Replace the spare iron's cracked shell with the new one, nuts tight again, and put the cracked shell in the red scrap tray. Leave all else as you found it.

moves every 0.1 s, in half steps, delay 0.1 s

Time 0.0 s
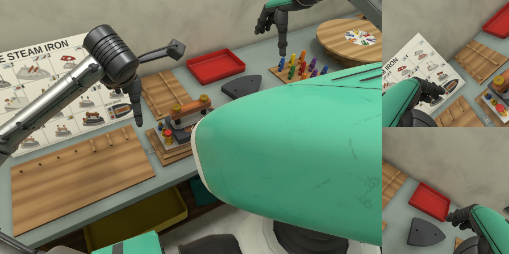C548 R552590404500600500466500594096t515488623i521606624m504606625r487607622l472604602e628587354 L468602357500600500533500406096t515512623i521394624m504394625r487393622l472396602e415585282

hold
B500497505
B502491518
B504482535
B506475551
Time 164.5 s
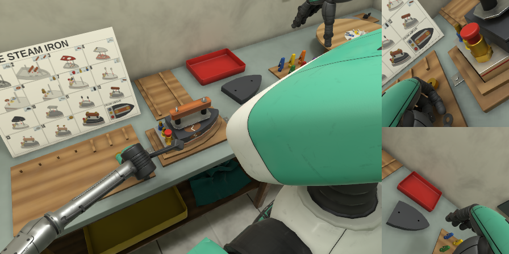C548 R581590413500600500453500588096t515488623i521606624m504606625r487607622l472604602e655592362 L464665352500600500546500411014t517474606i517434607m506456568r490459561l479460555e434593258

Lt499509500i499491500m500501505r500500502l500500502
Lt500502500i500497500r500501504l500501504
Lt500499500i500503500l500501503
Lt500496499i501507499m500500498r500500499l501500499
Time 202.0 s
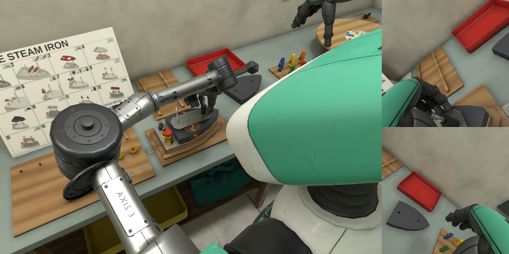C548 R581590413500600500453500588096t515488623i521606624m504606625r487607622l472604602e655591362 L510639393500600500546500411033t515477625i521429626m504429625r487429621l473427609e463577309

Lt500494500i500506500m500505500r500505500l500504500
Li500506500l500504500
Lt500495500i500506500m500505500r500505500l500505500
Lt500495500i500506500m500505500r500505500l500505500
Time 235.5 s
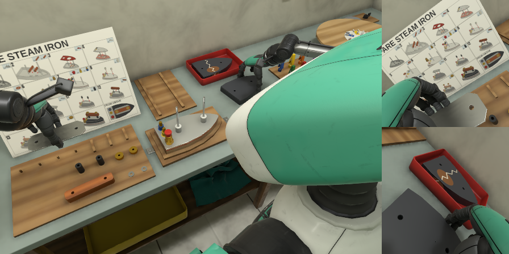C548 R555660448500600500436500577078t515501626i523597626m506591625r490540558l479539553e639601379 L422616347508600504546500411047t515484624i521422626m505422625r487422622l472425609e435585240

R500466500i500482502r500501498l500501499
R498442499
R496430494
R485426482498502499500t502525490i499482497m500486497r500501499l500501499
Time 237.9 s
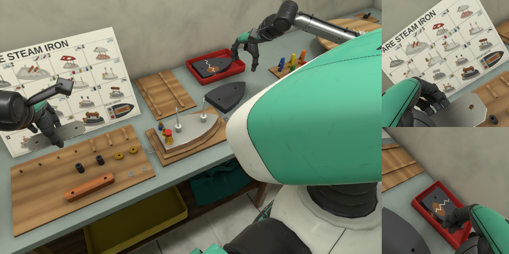C548 R544632439500600500436500577072t515503625i523590626m506590626r490540566l479539559e635599383 L422616347508600504546500411047t516484625i520422626m504422625r487422622l472425609e435585240

R489522496 Lt500482497
R491522497500498500500t500495500i500505500m500505500
R491522497502498501500t500496500i500504500m500504500
R491524495502496501500t500494500i500505500m500505500
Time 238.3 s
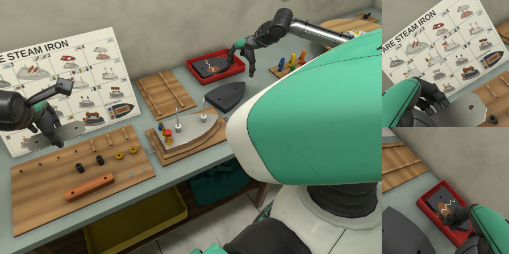C548 R542637438500600500435500576083t515498625i523597626m507596626r490540566l479539559e634600383 L422616347508600504546500411047t515484624i520422625m504422625r487422622l472425609e435585240

R491524495m500504500
R491522497500498500500t500495500i500504500m500505500
R491522497500498500500t500496499i500504499m500504499
R492522497t501496499i500504499m500505500
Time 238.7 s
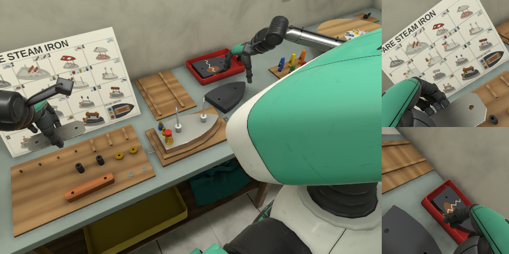C548 R540643438500600500433500574096t515491624i524603625m507602625r490540566l479539559e633601384 L422616347508600504546500411047t515484624i520422625m504422625r487422622l472425609e435585240

R492522497499498502500i500503499
R492526497t500497499i500503499m500503500
R494534498500498500500
R496542499
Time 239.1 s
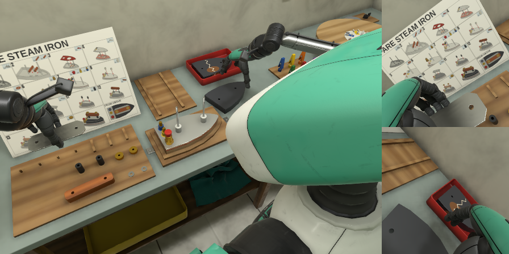C548 R538648437500600500432500574096t515488623i524606624m507606625r490540566l479539559e633603384 L422616347508600504546500411047t515484624i520422625m504422625r487422622l472425609e435585240

R500542500
R500524500
Lt499482497i500510499
R501498498
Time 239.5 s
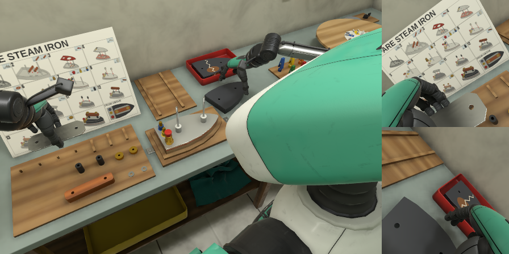C548 R538654437500600500432500573096t515488623i524606624m507606625r490540566l479539559e632604384 L422616347508600504546500411047t515484624i521422626m504422625r487422622l472425609e435585240

hold
hold
hold
R502516501
R504532501
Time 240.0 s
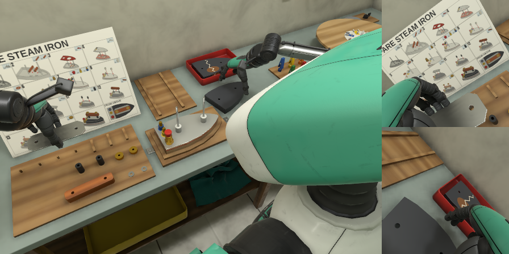C548 R538655437500600500432500573096t515488623i524606624m507606625r490540566l479539559e632604384 L422616347508600504546500411047t514484624i521422626m504422625r487422622l472425609e435585240

R502534501
R500524500
hold
R501504498
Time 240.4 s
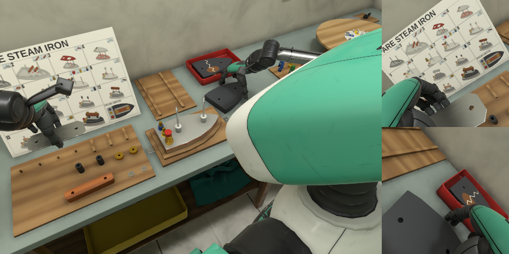C548 R538660437500600500432500574096t515488623i524606624m507606625r490540566l479539559e632606384 L422616347508600504546500411047t514484624i521422626m504422625r487422622l472425609e435585240

hold
Rt500511501i500491501m500494500
Rt500516501i500485501m500489500
Rt500516501i500486501m500488500
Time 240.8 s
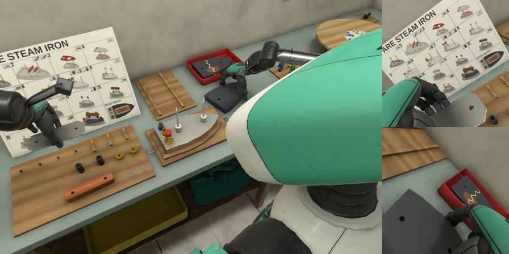C548 R538660437500600500432500574085t515498624i524597625m507598625r490540566l479539559e632606384 L422616347508600504546500411047t514484624i521422626m504422625r487422622l472425609e435585240

Rt500507501i500502500m500488500
Rt500500501m500488500
Rt501510501i499493501m500497500 Lt501482497
Rt501529499i499483501m500491499r500500498l500501498
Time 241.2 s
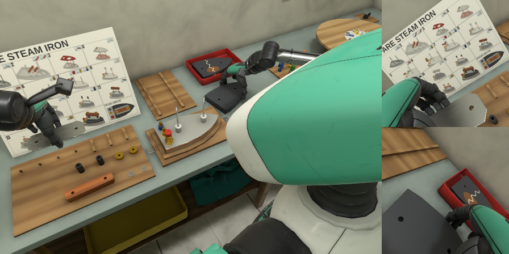C548 R539660437500600500432500574081t515498624i523597625m507592625r490540566l479539559e632606384 L422616347508600504546500411047t514484624i521422626m504422625r487422622l472425609e435585240

Rt502546494i499477500m499485498r500500497l501500497
R500498500t503549492i499475500m499479497
Ri499474500m499478497r500500497l501500498
Rr500500497l500500498
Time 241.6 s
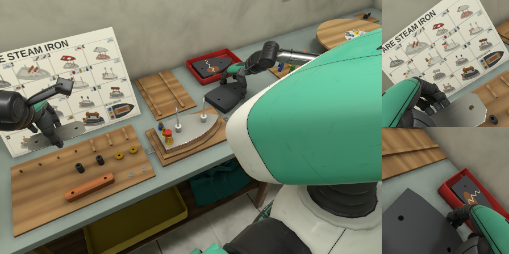C548 R538660437500600500432500574078t514502625i524597625m506593625r490540563l479539557e632606384 L422616347508600504546500411047t514484624i521422626m504422625r487422622l472425609e435585240

Rl500500498
Rr500500497l500500498
R500486500
R500464500i499473501r500500497l500501498
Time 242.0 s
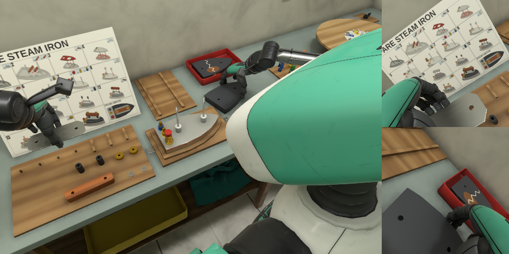C548 R538659437500600500432500573078t514502625i523597625m507593625r491540559l479539554e632605384 L422616347508600504546500411047t514484624i521422626m504422625r487422622l472425609e435585240

R501442498
R499430496
R495422490500504500500i499473500r499501499l500501499e496478505
R488412481500506500500e491480507
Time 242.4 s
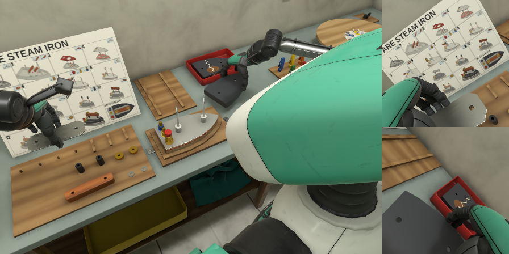C548 R538644436500600500433500575077t514502625i523597625m507593625r490541557l479541552e632602384 L422616347508600504546500411047t515484624i521422626m504422625r487422622l472425609e435585240

R482402473500508500500
R478396467500510500500t504546492r500501499l500501499
R471400456500512500500
R462412445500512500500
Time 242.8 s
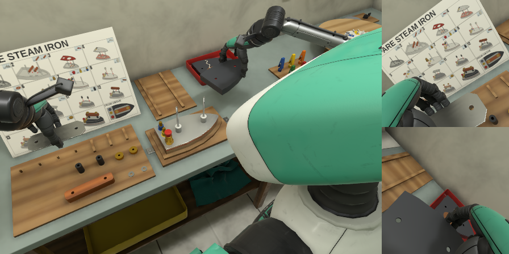C548 R534626430500600501438499579077t514502625i523597625m507593625r490541557l478542551e628600387 L422616347508600504546500411047t515484624i521422626m504422625r487422622l472425609e435584240

R451436428498512499500r500502499
R441464414499512497500
R437486406501512498500e430496526
R433496405500512500500e424496524
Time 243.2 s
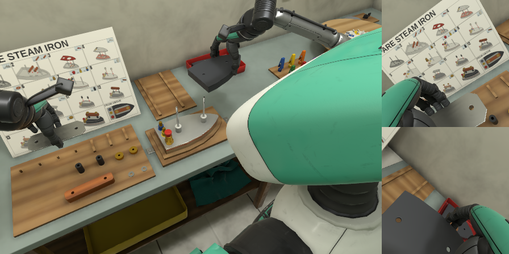C548 R521618411501600501446500584077t514502625i523597625m507593625r490543556l478542551e616599392 L422616347508600504546499411047t515484624i521422626m504422625r487422622l472425609e435584240

R435498406500512500500e416498522
R437500406500510500500e407500517
R447506420500508500500e420502511 Lt502482497m499505499
R463522443500506500500e446506504
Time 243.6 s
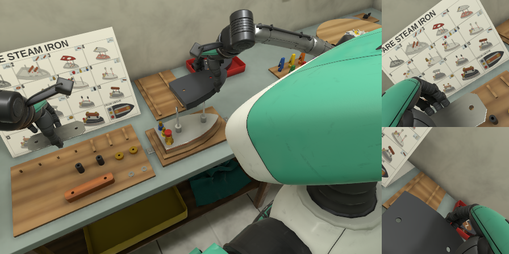C548 R510618395502600501452500588077t514502625i523597625m507593625r490543556l478542551e599599396 L422616347508600504546500411047t515484624i521422626m504422625r487422622l472425609e435585240

R481534470
R494542487
R499534496
hold
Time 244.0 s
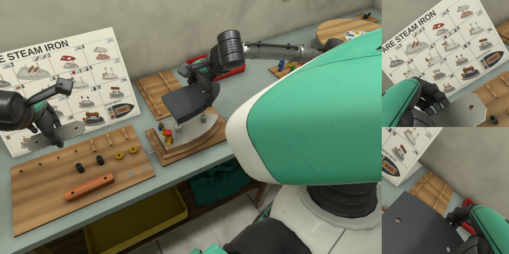C548 R507626391502600501453500588077t514502625i523597625m507593625r490543556l478542551e596602396 L422616347508600504546500411047t515484625i521422626m503422625r487422622l472425609e435585240

R500502500
hold
hold
R504502499497504509500
R508508501495506515500
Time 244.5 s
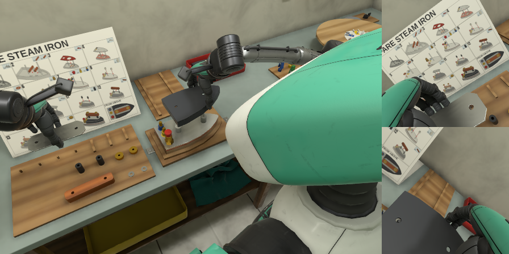C548 R507627391501600501453500588077t514502625i523597625m507593625r490543556l478542551e597603396 L422616347508600504546500411047t515484625i521422626m503422625r487422622l472425609e435585240

R506508500495504513500 Lt500482497m501505499
hold
R499500497
hold
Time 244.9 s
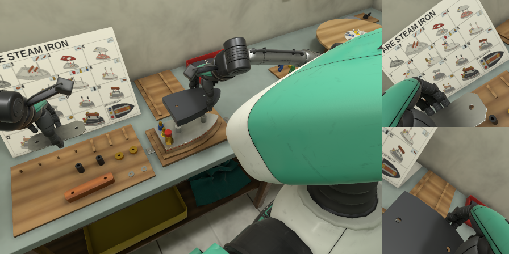C548 R508628391494600498456499590077t514502625i523597625m507593625r490543556l478542551e600604395 L422616347508600504546500411047t515484624i521422626m504422625r487422622l472425609e435585240

R501500496
R505500498
hold
R504498501
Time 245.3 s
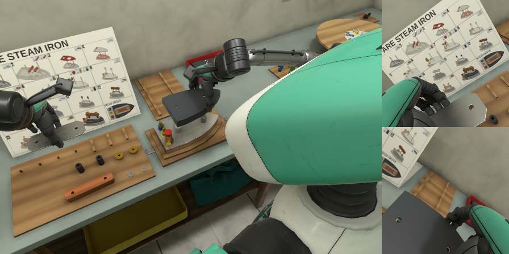C548 R508629391494600499456499590077t514502625i523597625m507593625r490543556l478542551e600604395 L422616347508600504546500411047t515484624i521422626m504422625r487422622l472425609e435585240

R501498503
R501498504
R499500504t505546492i499473500
R497500501
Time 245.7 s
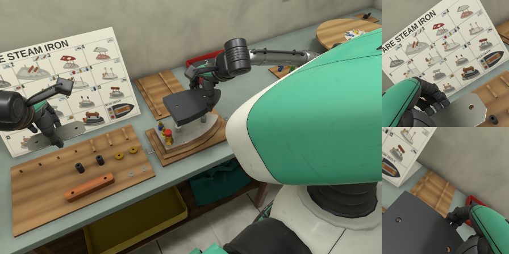C548 R508629391494600498456499590077t514502625i523597625m507593625r490543556l478542551e601604395 L422616347508600504546500411047t515484624i521422626m504422625r487422622l472425609e435585240

R497500497
hold
R499498496
R501498496 Lt499482497i500511498
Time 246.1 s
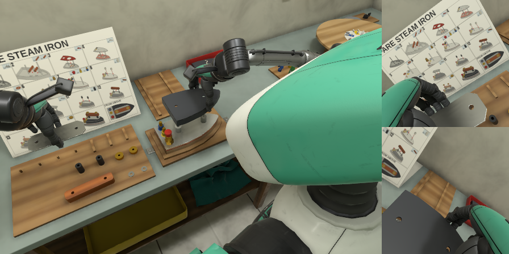C548 R507629391494600498456499590077t515502625i523597625m507593625r490543556l478542551e600605395 L422616347508600504546500411047t515484624i521422626m504422625r487422622l472425609e435585240

R503500497
R505500498
R504500499
hold
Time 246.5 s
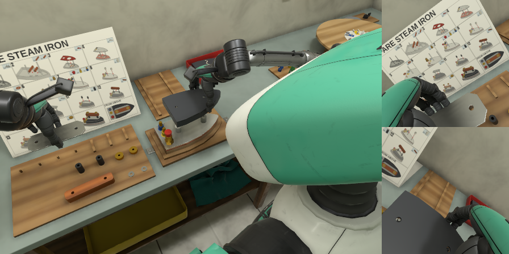C548 R508629391494600499456499590077t515502625i523597625m507593625r490543556l478542551e601605395 L422616347508600504546500411047t514484624i521423625m504422625r487422622l472425609e435585240

R501500503
hold
hold
R499500497
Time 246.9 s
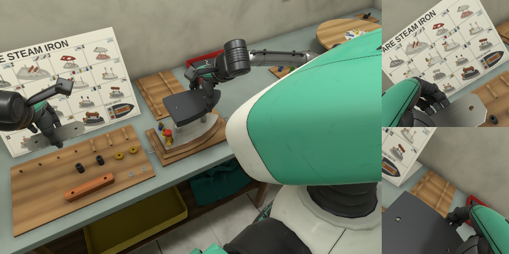C548 R508629391494600498455499590077t515502625i523597625m507592625r490543556l478542551e601605395 L422616347508600504546500411047t514484624i521423625m504422625r487422622l472425609e435585240

hold
hold
hold
R500514500 Lt501482497i500510499
